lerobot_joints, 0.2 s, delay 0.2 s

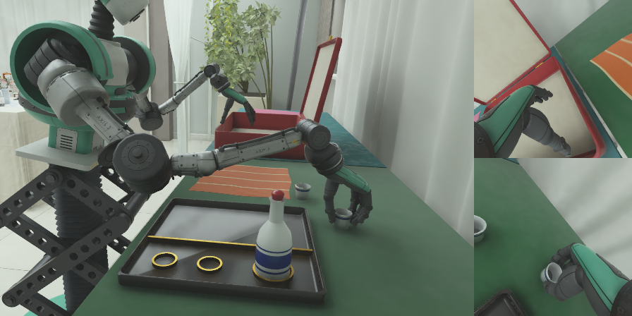R joints 58 28 -28 69 42 -68 -4, 689 -248 26, 0 0 -100, 96 29 0, 29, tips 15 25 124, 21 70 126, 4 69 125, -12 62 122, -28 65 110. L joints 7 45 26 130 50 -94 12, 440 372 126, 0 0 -100, -100 0 0, 96, tips 15 12 123, 21 -106 124, 4 -106 125, -13 -107 122, -28 -104 102. Torso joints 192. Base. Camera 450 -944 351, 0 96 -27, 100 1 4
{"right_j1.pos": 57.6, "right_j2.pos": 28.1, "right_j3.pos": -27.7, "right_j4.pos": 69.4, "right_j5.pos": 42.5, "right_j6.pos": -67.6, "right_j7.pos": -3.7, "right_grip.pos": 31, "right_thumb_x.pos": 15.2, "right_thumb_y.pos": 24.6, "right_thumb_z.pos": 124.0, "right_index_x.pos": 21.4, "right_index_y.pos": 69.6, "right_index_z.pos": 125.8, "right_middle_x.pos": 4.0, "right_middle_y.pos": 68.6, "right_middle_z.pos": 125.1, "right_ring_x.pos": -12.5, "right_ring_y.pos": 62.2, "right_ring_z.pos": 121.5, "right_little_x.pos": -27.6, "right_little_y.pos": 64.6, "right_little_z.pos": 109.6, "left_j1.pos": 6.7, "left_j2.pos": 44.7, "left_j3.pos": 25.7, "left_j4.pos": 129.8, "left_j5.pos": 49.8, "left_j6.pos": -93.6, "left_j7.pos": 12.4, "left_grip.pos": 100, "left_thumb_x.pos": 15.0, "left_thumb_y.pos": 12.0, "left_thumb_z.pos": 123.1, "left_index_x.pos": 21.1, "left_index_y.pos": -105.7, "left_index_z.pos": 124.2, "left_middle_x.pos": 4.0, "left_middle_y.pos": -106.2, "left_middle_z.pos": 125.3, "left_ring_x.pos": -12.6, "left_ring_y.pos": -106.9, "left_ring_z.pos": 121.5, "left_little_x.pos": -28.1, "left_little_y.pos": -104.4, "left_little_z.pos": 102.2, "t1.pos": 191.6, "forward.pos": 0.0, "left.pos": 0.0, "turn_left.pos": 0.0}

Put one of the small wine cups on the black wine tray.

{"right_j1.pos": 54.7, "right_j2.pos": 33.9, "right_j3.pos": -24.5, "right_j4.pos": 80.8, "right_j5.pos": 47.0, "right_j6.pos": -74.3, "right_j7.pos": -3.9, "right_grip.pos": 15, "right_thumb_x.pos": 17.1, "right_thumb_y.pos": 44.8, "right_thumb_z.pos": 118.2, "right_index_x.pos": 19.9, "right_index_y.pos": 54.1, "right_index_z.pos": 121.9, "right_middle_x.pos": 4.5, "right_middle_y.pos": 60.9, "right_middle_z.pos": 123.0, "right_ring_x.pos": -12.5, "right_ring_y.pos": 62.2, "right_ring_z.pos": 121.6, "right_little_x.pos": -27.5, "right_little_y.pos": 64.5, "right_little_z.pos": 109.6, "left_j1.pos": 6.7, "left_j2.pos": 44.7, "left_j3.pos": 25.7, "left_j4.pos": 129.9, "left_j5.pos": 49.8, "left_j6.pos": -93.6, "left_j7.pos": 12.4, "left_grip.pos": 100, "left_thumb_x.pos": 15.0, "left_thumb_y.pos": 12.0, "left_thumb_z.pos": 123.1, "left_index_x.pos": 21.1, "left_index_y.pos": -105.7, "left_index_z.pos": 124.2, "left_middle_x.pos": 4.0, "left_middle_y.pos": -106.2, "left_middle_z.pos": 125.3, "left_ring_x.pos": -12.6, "left_ring_y.pos": -106.9, "left_ring_z.pos": 121.5, "left_little_x.pos": -28.2, "left_little_y.pos": -104.4, "left_little_z.pos": 102.2, "t1.pos": 191.6, "forward.pos": 0.0, "left.pos": 0.0, "turn_left.pos": 0.0}
